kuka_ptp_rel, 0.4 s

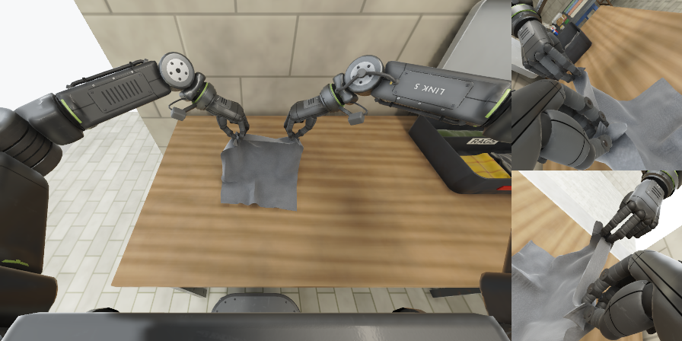R joints 103 48 -104 97 -53 50 132, 524 -109 199, 5 10 -99, 13 99 11, 0, tips 13 37 102, 20 47 105, 4 45 104, -8 36 47, -18 35 43. L joints 90 39 -86 91 119 -61 -48, 522 55 197, 3 -11 -99, 4 99 -11, 0, tips 15 -37 102, 21 -49 105, 4 -48 104, -8 -36 47, -18 -35 43. Torso joints 706. Base. Head 0 52. Camera 130 0 549, 61 0 -79, 0 -100 0

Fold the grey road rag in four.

R: PTP_REL {A1 -4.61, A2 -5.68, A3 -0.12, A4 -11.69, A5 3.54, A6 0.73, A7 -8.21}
L: PTP_REL {A1 -2.97, A2 -5.50, A3 -0.28, A4 -12.30, A5 1.49, A6 -1.37, A7 -8.24}
